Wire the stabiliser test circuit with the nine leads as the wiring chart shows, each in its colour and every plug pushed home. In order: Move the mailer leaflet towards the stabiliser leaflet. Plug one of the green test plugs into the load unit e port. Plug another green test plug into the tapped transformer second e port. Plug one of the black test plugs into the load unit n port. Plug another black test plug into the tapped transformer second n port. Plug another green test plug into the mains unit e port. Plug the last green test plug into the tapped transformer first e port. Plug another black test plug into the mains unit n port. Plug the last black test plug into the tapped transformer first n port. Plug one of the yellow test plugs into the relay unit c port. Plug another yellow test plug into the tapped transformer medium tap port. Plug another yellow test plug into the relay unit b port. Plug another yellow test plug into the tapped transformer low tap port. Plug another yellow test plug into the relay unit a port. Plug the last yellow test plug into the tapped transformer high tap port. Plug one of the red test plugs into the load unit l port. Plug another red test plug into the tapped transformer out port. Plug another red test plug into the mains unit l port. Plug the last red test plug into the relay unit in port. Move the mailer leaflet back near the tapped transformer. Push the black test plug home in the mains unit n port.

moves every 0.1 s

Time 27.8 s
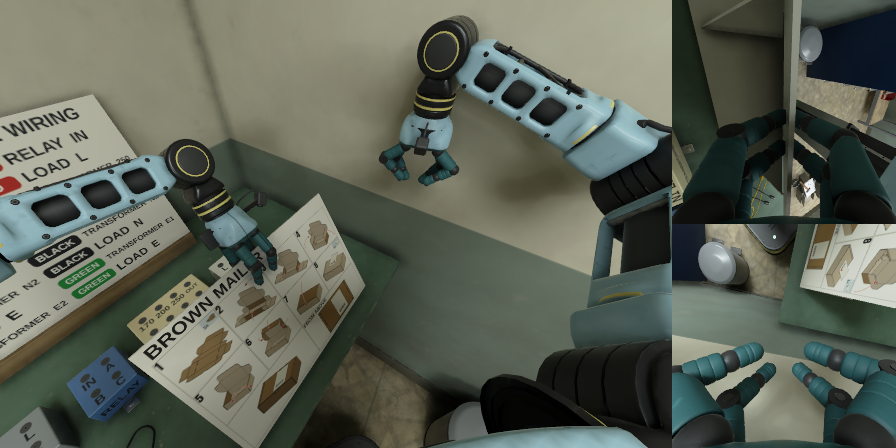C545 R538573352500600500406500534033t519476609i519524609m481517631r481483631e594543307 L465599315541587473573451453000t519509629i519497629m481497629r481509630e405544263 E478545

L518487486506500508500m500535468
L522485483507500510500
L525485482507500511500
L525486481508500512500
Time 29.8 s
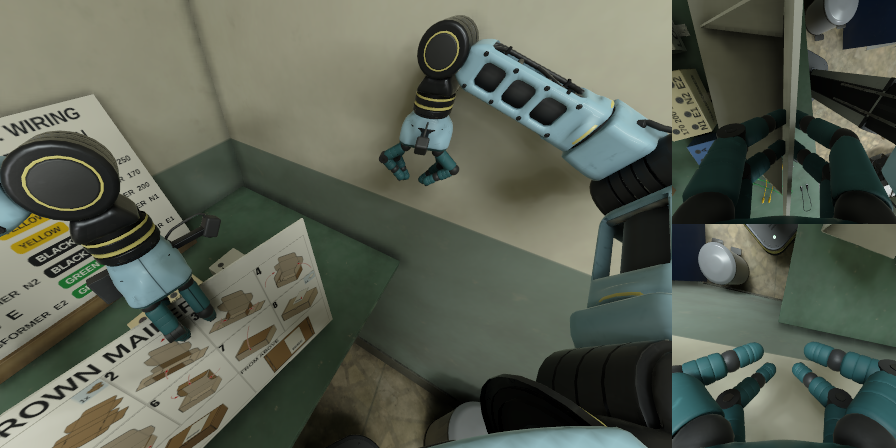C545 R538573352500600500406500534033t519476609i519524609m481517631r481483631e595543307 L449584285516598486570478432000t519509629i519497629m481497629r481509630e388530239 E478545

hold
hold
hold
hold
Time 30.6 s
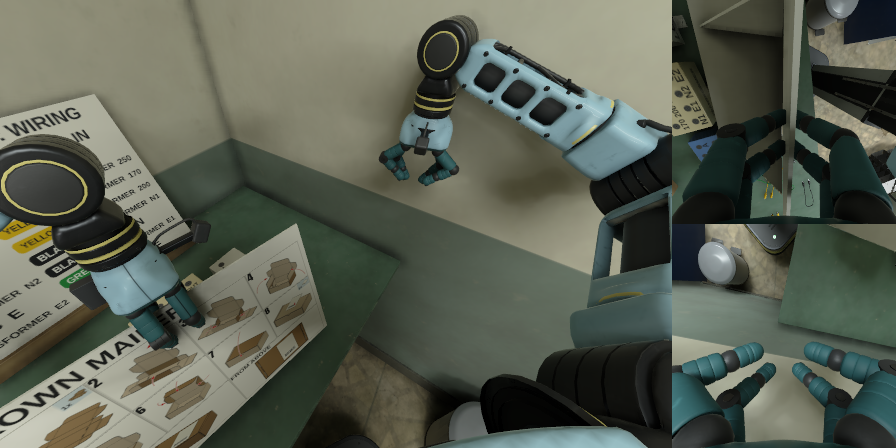C545 R537573352500600500406500534033t519476609i519524609m481517631r481483631e594543307 L447584283515598484569478431000t519509629i519497629m481497629r481509630e385531237 E478545

B494517510
B492524514
B490530518
B488536522
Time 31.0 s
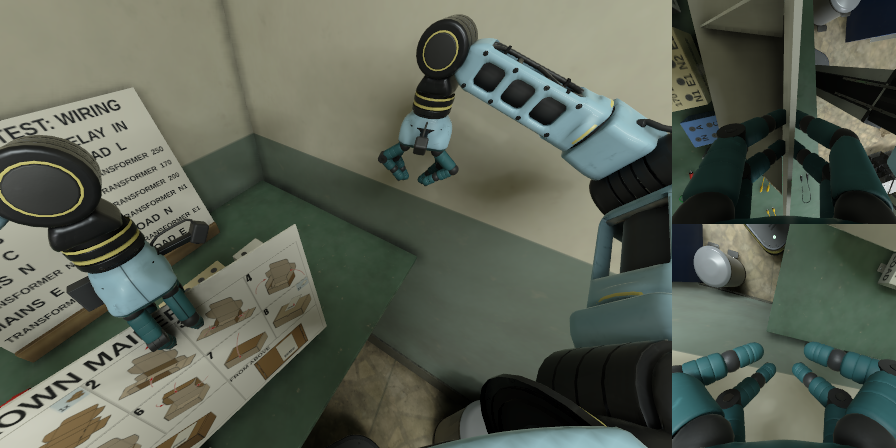C545 R537573352500600500406500534033t519476609i519524609m481517631r481483631e596543307 L447584283515598485569478431000t519509629i519497629m481497629r481509630e387531238 E478545

B486542525
B484548528
Lt500476485r500460467 B482552531
L498499497 B480556534
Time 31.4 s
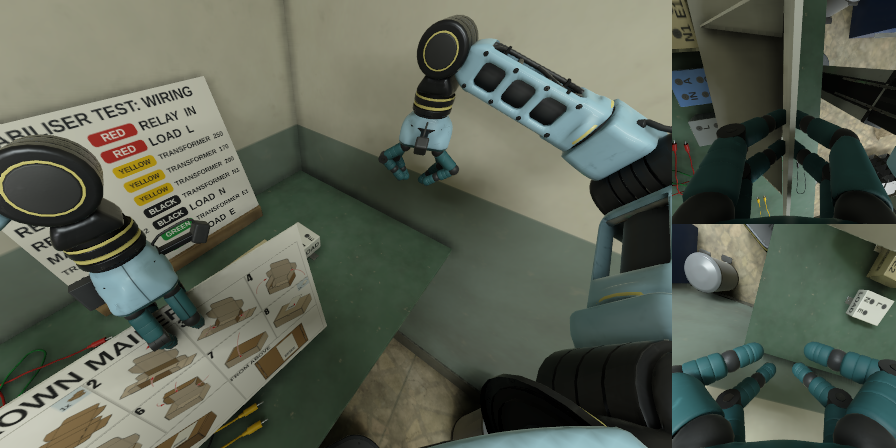C545 R537573352500600500406500534033t519476609i519524609m481517631r481483631e598543307 L447584283515598484569478431000t519509629i519497629m481497629r481509630e388531239 E478545

B479560537
B478564538
B477566539
B476567541
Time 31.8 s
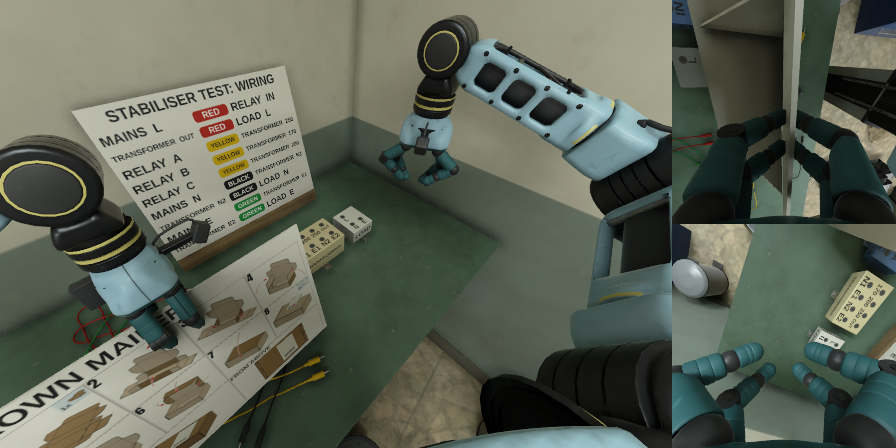C545 R538573352500600500406500534033t519476609i519524609m481517631r481483631e599543308 L447584283515598484569478431000t519509629i519497629m481497629r481509630e389531240 E478545

B475568542
B475569541
B476568541
B476567540
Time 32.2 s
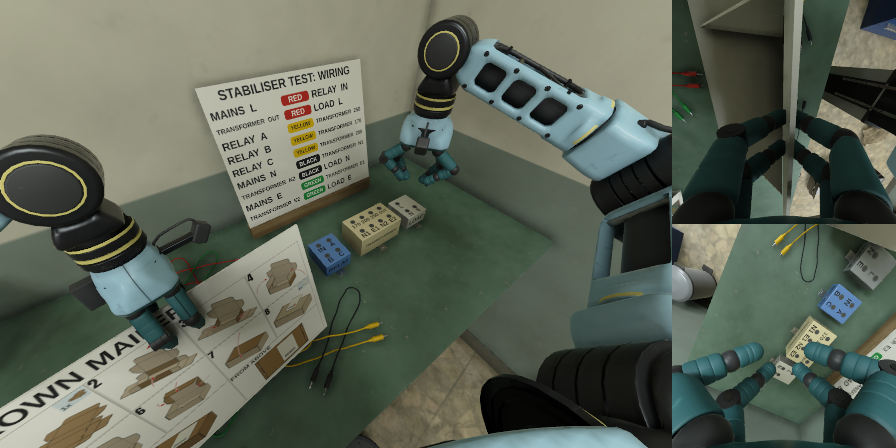C545 R538573352500600500406500534033t519476609i519524609m481517631r481483631e599543308 L447584283515598485569478431000t519509629i519497629m481497629r481509630e389531241 E478545

B477565539
B478562538
B479559536
B481556533
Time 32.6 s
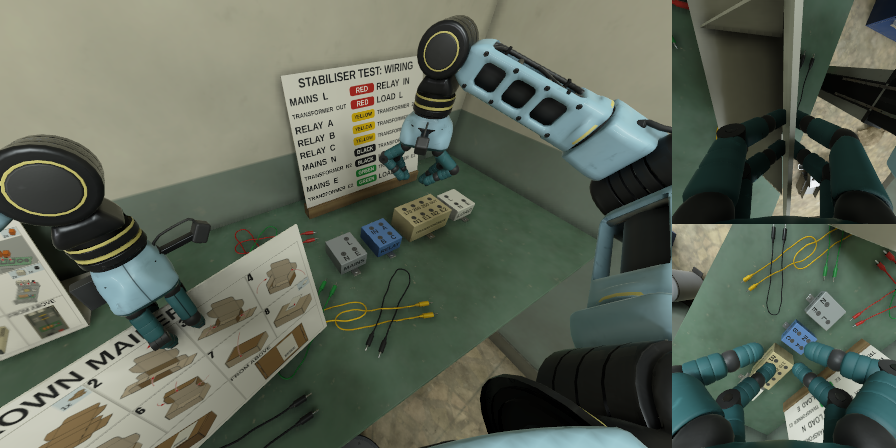C545 R538573352500600500406500534033t519476609i519524609m481517631r481483631e599543308 L447584283515598485569478431000t519509629i519497629m481497629r481509630e389531240 E478545

B483551530
B484546528
B486540525
B488534521
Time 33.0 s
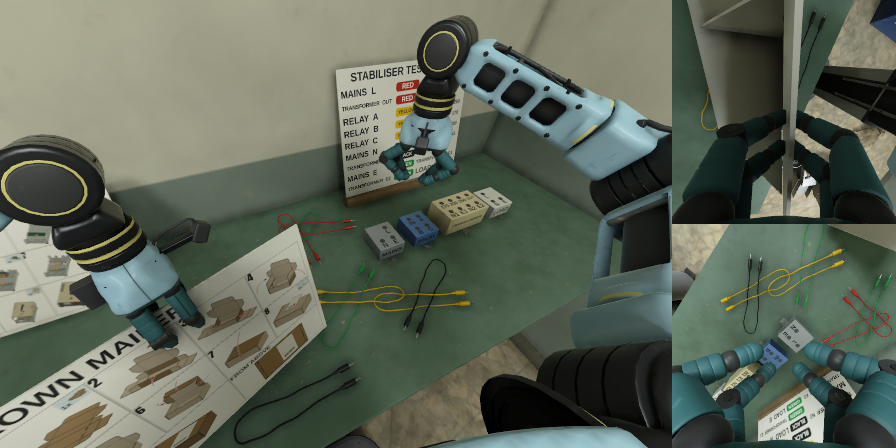C545 R538572352500600500406500534033t519476609i519524609m481517631r481483631e598543308 L447584284516598485569478431000t519509629i519497629m481497629r481509630e388531239 E478545

B491528517
B493522513
B495515509
B497508504
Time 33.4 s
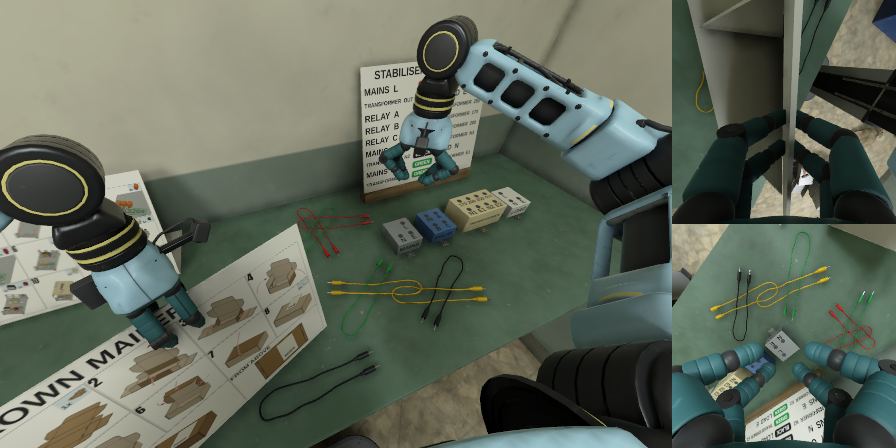C545 R538572352500600500406500534033t519476609i519524609m481517631r481483631e596543308 L447584284516598485569478431000t519509629i519497629m481497629r481509630e387531238 E478545

hold
hold
hold
hold
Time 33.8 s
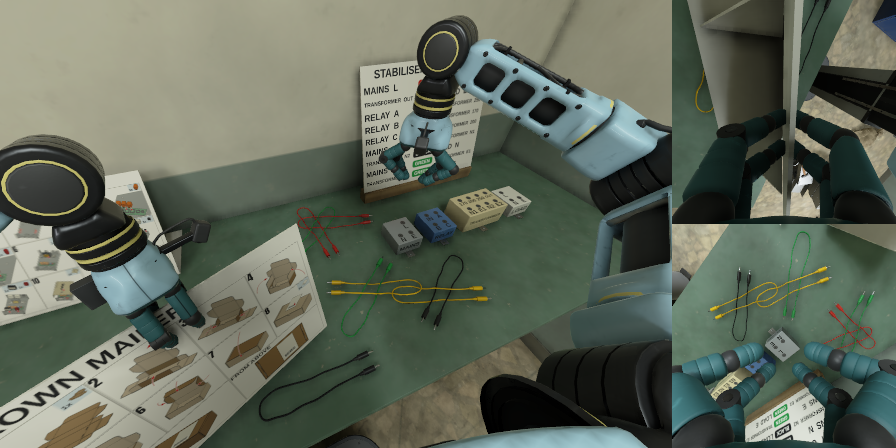C545 R537573352500600500406500534033t519476609i519524609m481517631r481483631e594543307 L447584283515598484569478431000t519509629i519497629m481497629r481509630e385531236 E478545

hold
hold
Lt500476486r500460466
hold
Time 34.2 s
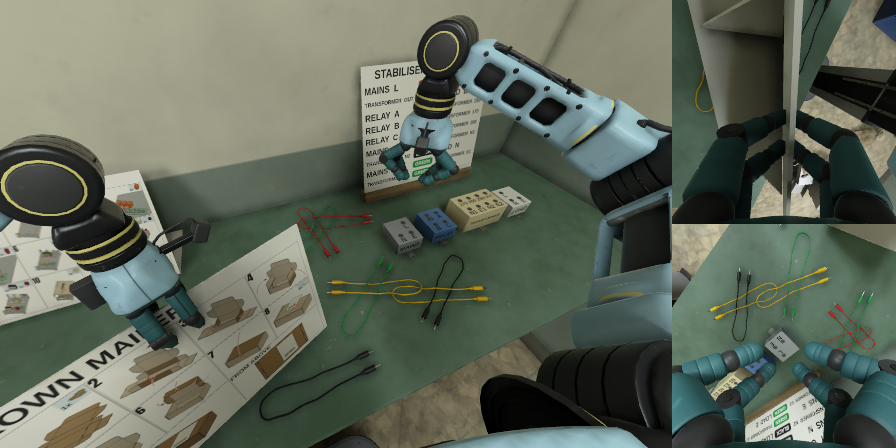C545 R538573352500600500406500534033t519476609i519524609m481517631r481483631e595543307 L447584283515598485569478431000t519509629i519497629m481497629r481509630e386531237 E478545

hold
L492499493500502500500
L482499486500503500500
L470499478500505500500
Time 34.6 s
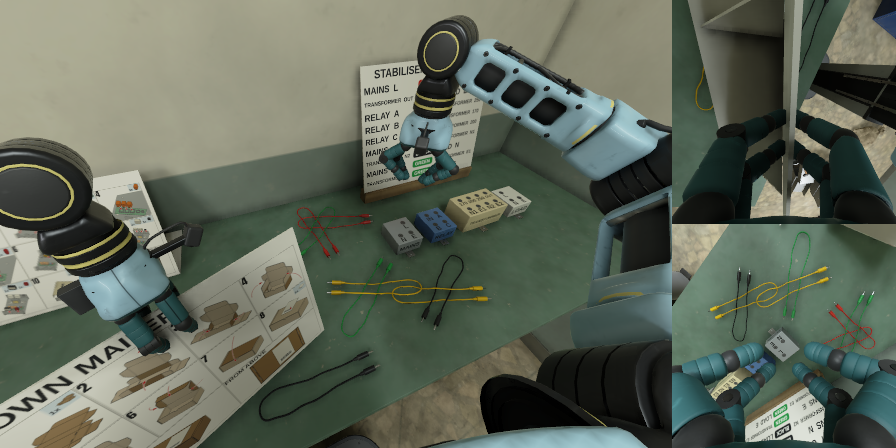C545 R538573352500600500406500534033t519476609i519524609m481517631r481483631e594543307 L445584282515598484568478430000t519509629i519497629m481497629r481509630e384532234 E478545

L461499472500507500500
L456499468500508500500
L453499467500509500500
L452499466500509501500
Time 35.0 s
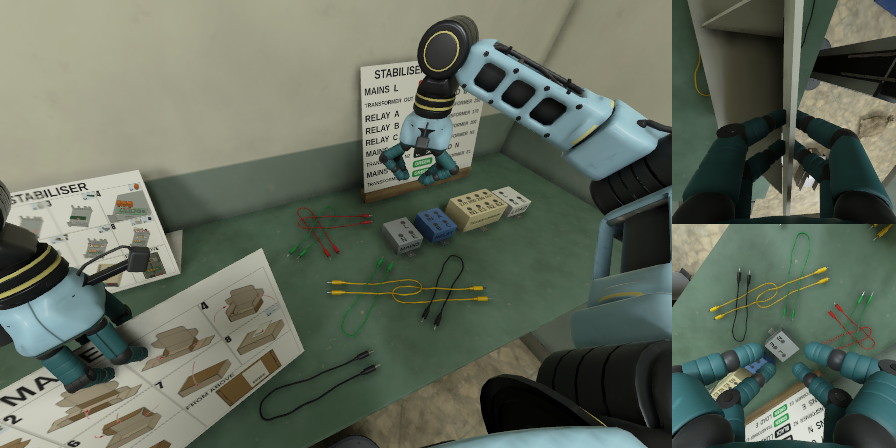C545 R538573352500600500406500534033t519476609i519524609m481517631r481483631e595543307 L431584272514598484562478424000t519509629i519497629m481497629r481509630e379536221 E478545

L452499466499509501500
L452499465499509501500
L452499465499509501500
L452499465499509501500
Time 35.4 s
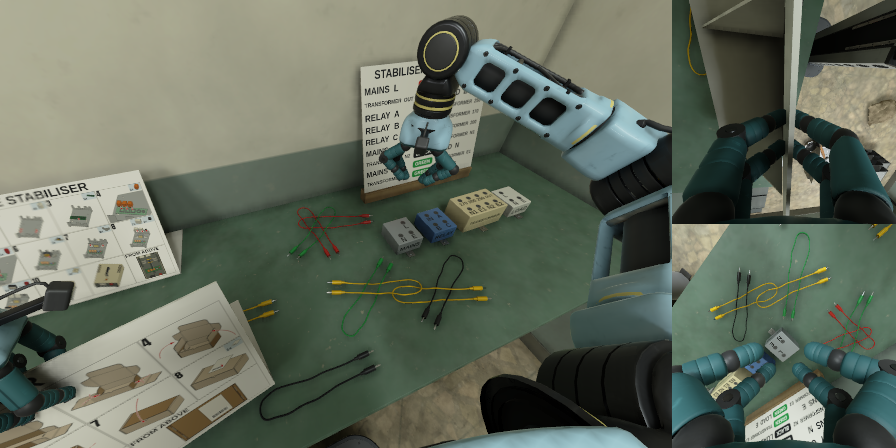C545 R538573352500600500406500534033t519476609i519524609m481517631r481483631e595543307 L415584262512598483554479419000t519509629i519497629m481497629r481509630e376543205 E478545

L452499465499509501500
L451499466499509501500
L453499467499509501500
L460498472499508501500
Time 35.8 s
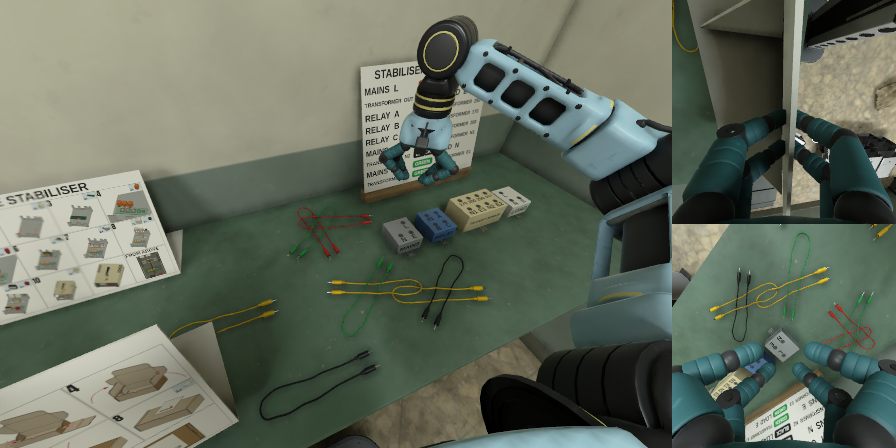C545 R538573352500600500406500534033t519476609i519524609m481517631r481483631e595543307 L400584251511598481546479414000t519509629i519497629m481497629r481509630e378549191 E478545

L469499478500506501500
L476499483500505500500
Re499500500 L479499486500504500500e505500486
L481500487499504501500
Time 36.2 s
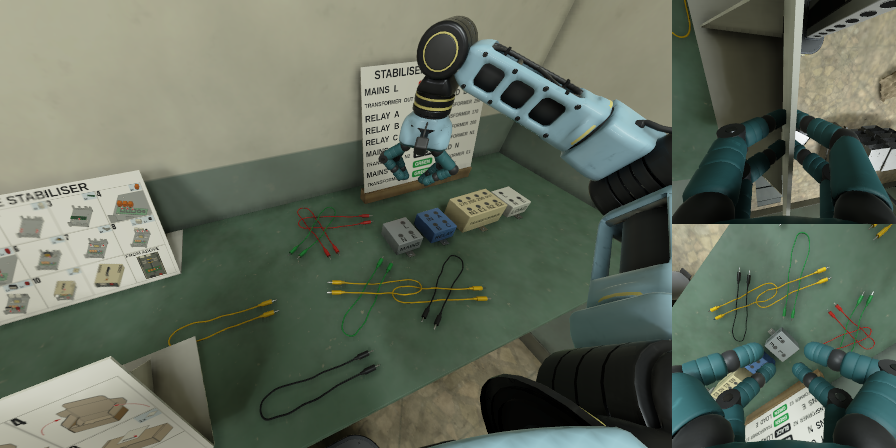C545 R538573352500600500406500534033t519476609i519524609m481517631r481483631e594543307 L392585246510598481541479411000t519509629i519497629m481497629r481509630e380552184 E478545

L483506490500505501500
Re499500500 L486514494500505501500e504496492
L491519498
L495519501t500477486r500459465
